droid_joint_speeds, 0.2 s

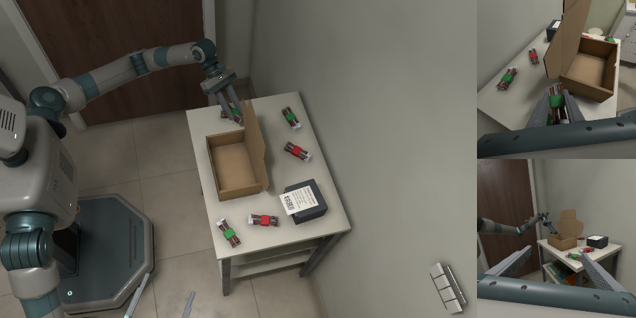R joints -2 43 41 120 -55 81 -29, 437 -369 149, 43 90 -7, 88 -43 -20, 128. L joints 59 45 -33 97 -95 83 -13, 708 244 90, 38 -58 -72, -80 -60 6, 34. Torso joints 521. Base. Camera 571 -599 1296, 9 47 -88, 99 -13 3

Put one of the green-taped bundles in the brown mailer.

[0.01, 0.01, -0.01, 0.00, 0.00, -0.01, 0.01, 0.00, 0.14, -0.08, 0.00, 0.61, -0.46, 0.12, 1.36, 0.81, -0.005, 0.000, 0.000, 0.00]
